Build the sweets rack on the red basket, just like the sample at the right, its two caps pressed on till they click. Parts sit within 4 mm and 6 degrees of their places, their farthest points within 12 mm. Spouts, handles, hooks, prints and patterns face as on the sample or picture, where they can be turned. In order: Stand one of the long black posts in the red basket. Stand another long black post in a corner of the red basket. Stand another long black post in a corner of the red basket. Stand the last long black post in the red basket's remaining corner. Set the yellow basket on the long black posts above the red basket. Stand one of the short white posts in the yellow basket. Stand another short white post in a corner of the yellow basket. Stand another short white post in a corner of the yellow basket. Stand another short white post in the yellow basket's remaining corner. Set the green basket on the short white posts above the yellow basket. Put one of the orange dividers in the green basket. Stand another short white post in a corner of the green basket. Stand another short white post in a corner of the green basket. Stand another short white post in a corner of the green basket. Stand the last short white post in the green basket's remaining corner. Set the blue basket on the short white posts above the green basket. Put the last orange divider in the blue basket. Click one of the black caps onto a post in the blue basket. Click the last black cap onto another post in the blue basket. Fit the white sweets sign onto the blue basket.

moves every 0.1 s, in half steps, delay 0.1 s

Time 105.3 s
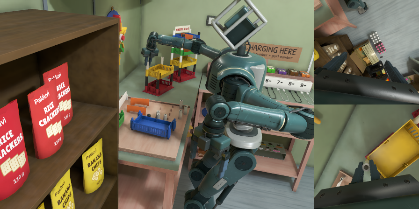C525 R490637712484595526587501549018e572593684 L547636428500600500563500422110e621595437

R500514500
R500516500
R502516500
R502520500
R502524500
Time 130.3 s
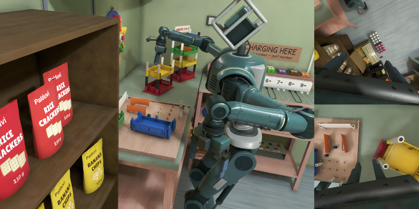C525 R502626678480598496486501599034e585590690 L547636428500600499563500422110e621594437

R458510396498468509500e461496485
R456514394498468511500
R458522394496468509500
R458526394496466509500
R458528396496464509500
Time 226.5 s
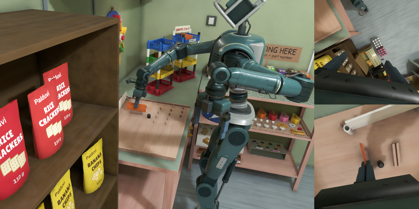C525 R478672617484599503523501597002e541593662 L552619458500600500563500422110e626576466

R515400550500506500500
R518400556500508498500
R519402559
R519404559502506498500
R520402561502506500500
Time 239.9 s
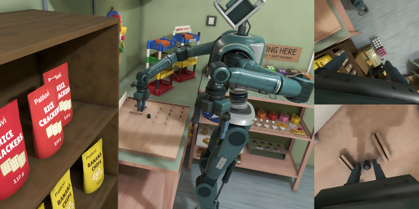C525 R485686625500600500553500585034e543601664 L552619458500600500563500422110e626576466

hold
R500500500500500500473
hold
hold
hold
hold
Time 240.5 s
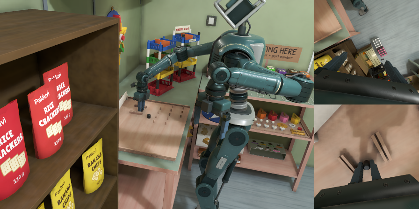C525 R485686625500600500553500585020e543601664 L552619458500600500563500422110e626576466

hold
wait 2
R500478502
R501452506
R508424519
R516410534
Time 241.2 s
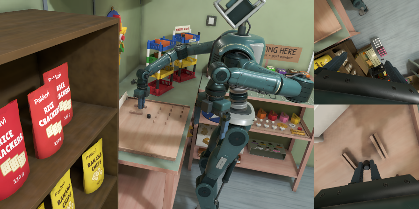C525 R485679626499600500553500585020e543598666 L552619458500600500563500422110e626576466

R521404547
R524404554
R527408558
R527408560
R527408560
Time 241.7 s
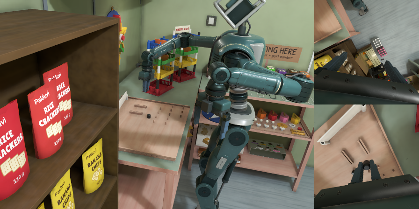C525 R492652641499600500553501585020e550581688 L552619458500600500563500422110e626576466

R525408560
R525406560500502498500
R527406560e543450545
R527406558500500500500
R527408558
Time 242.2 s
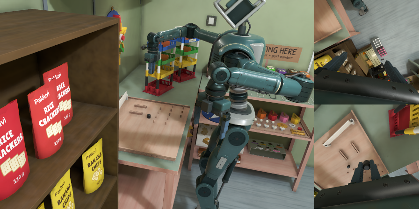C525 R499627657499600500554501584020e561568701 L552619458500600500563500422110e626576466

R525410558
R525408560
R527410560
R528410562
R529414568
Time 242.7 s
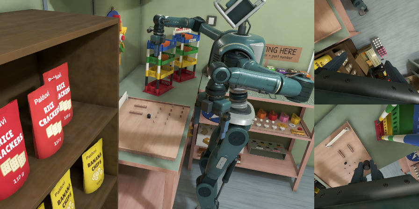C525 R507603672499600500553501585020e572560708 L552619458500600500563500422110e626576466

R532420575
R536434583
R539446588500498500500e551488523
R542460594e553494525
R545474597e553504525
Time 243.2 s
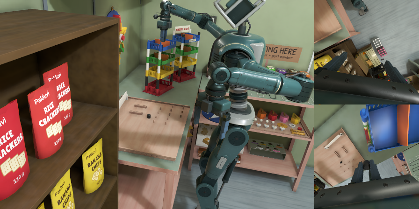C525 R516586695498600499552501585020e585556714 L552619458500600500563500422110e626576466

R545488601e553510523
R545496601500502500500
R546498603
R546500603
R546500603
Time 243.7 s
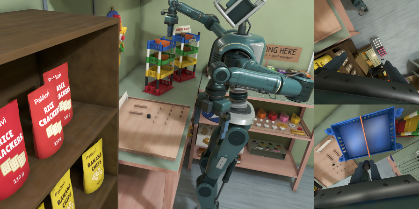C525 R527584719498600499553502585020e596559719 L552619458500600500563500422110e626576466

R545502599
R538506586
R529512566
R518518541
R508522523
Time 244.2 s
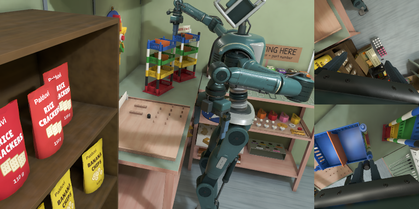C525 R538587742498600499553502585020e604563721 L552619458500600500563500422110e626576466

R504516509
hold
hold
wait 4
R500500498
R500504498
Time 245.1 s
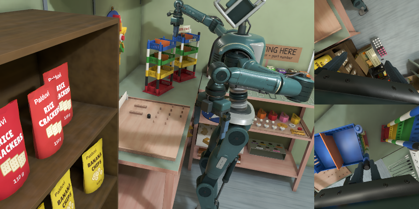C525 R538589743498600500553501585020e605564721 L552619458500600500563500422110e626576466

R500508498500498500500
R500510500
R500512500
R500512500
R500512500
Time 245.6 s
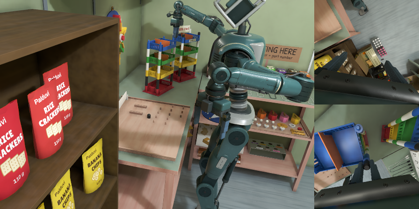C525 R538591743498600500552501585020e605564722 L552619458500600500563500422110e626576466

R500510500
R500512500
R500512500
R500512500
R500510500
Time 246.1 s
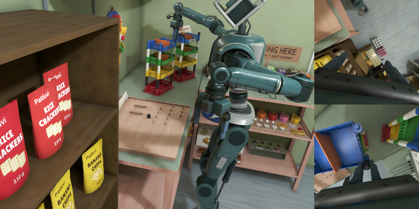C525 R538594743498600500553501585020e606566722 L552619458500600500563500422110e626576466

R500510500
R500514500
R500518502
R502524502
R502526502
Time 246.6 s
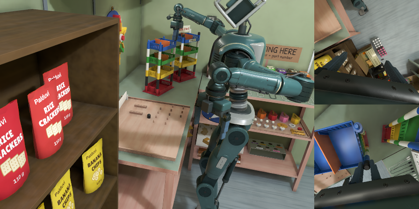C525 R538595743497600500552501585020e607566722 L552619457500600500563500422110e626576466

hold
hold
hold
R498512502
R498504502
R498500502
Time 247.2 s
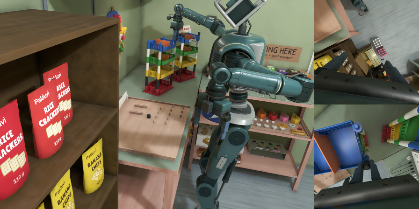C525 R538595743498600500552501585020e607566722 L552619458500600500563500422110e626576466

R500498500500500498514
R500498500
hold
hold
R500496500
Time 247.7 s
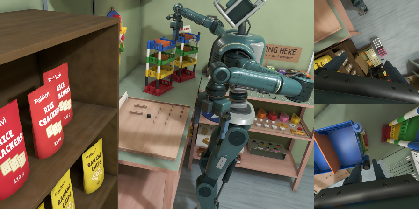C525 R538595743499600500552501585034e606566722 L552619458500600500563500422110e626576466

R500478500
R497458494
R488448466500498502500e489476494
R479452433500496502500e489476494
R474468405500492502500e485482495
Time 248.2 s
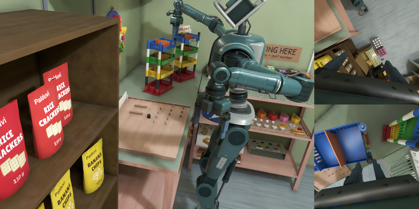C525 R536585736498600500551501586034e604562721 L552619458500600499563500422110e626576466

R470488394500492502500
R468504394500492502500
R468512392502492500500
R470524394500490500500
R470534394500490502500
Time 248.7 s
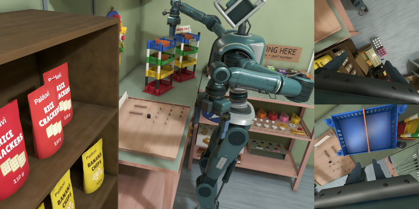C525 R528586708497600501544500590034e598560719 L552619458500600499563500422110e626576466

R471546400499490504500
R472554405499488504500e470500491
R473564409501488504500
R474570413500490502500
R474574417498490502500
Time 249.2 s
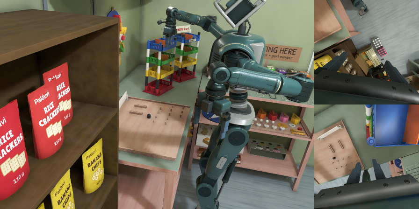C525 R520601683494600502535500594034e588561717 L552619458500600499563500422110e626576466

R475574419498488502500
R477574419500488502500
R477576419503490504500
R477574419503490504500e441514468
R476574417500490502500e438514463
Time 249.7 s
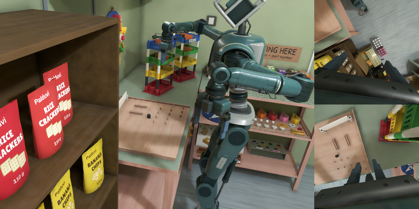C525 R514621661492600502526500597034e574566711 L552619458500600499563500422110e626576466

R475574419500490502500
R475574419499490504500
R475574419499488504500
R474574417501488504500
R476576417500490502500
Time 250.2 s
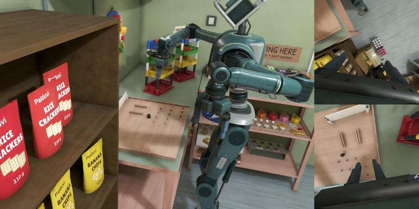C525 R507640640490599502516500599034e557573698 L552619458500600499563500422110e626576466

R476576417498490502500
R477574419499490504500
R477574419499492504500
R474574417499492504500e461542422
R475572421501492504500e467540419
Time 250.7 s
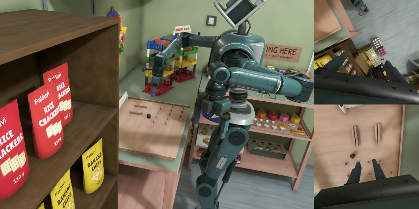C525 R501660618488599500508501600034e545585679 L552619458500600499563500422110e626576466

R479566433500492502500
R485554450
R490542469498496502500
R494532481
R499516492500500500500
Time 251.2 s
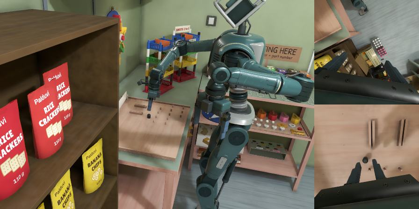C525 R497674606486599500504501600034e542594666 L552619458500600499563500422110e626576466

R500504498
hold
hold
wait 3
R502518498500500502500
R501534496
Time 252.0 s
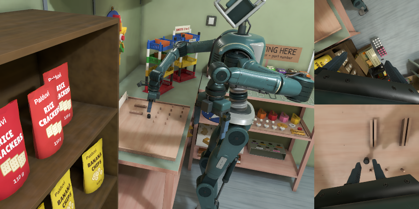C525 R497675605486599500504501600034e542594665 L552619458500600500563500422110e626576466

R503542495
R502538500
R500532500
R500524500
R500512498
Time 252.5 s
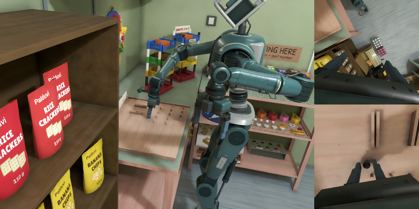C525 R498684605486599500504501600034e542599663 L552619458500600499563500422110e626576466

R500504500
hold
R500500502500500500473
hold
R500500500
hold
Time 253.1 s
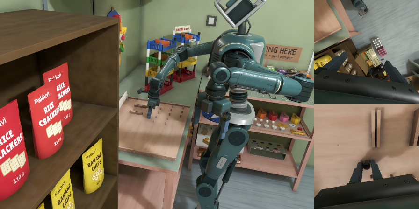C525 R498685605486599500504501600020e543600662 L552619458500600500563500422110e626576466

hold
hold
R500478500
R501454506
R502430524
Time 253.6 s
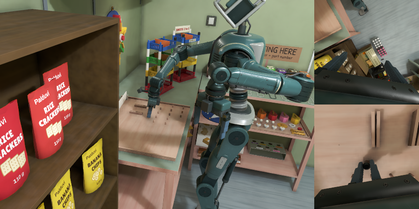C525 R498681605486599500504501600020e542597664 L552619458500600500563500422110e626576466

R506418546
R507414562
R509416572
R510420577e528444574
R510420577e534446571
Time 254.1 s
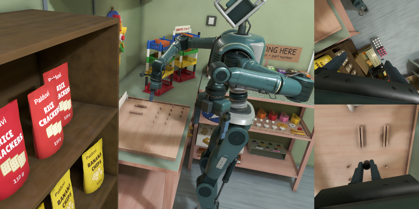C525 R500659621485599500504501600020e547584682 L552619458500600500563500422110e626576466

R510422577e537450566
R508422578
R508422578
R510420577
R510422575
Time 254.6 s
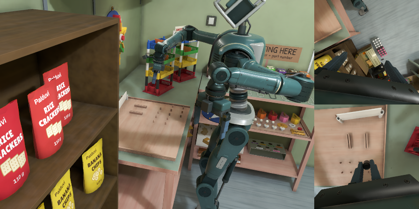C525 R503638642485599500504501600020e558572699 L552619458500600500563500422110e626576466

R510422575
R510422577
R510422575
R508420578
R508422578
